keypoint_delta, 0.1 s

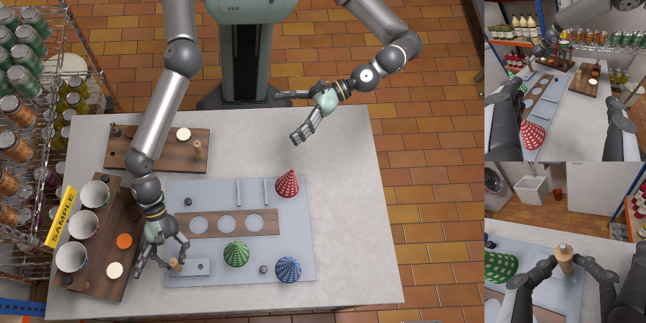R -185 1146 176, 26 64 -72, -94 0 -34, 21, tips 0 -20 145, 23 103 129, 0 19 147, -23 102 129. L 132 995 553, -88 34 -33, -31 9 95, 126, tips 0 76 145, 23 -74 147, 0 -74 147, -23 -74 147. Base. Camera 1255, 0 92 39, 100 -1 0

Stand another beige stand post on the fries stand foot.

R500500500484500494516500506t500513495i500495504m500479491r500495504 L500500500500500500500500500 B500500500
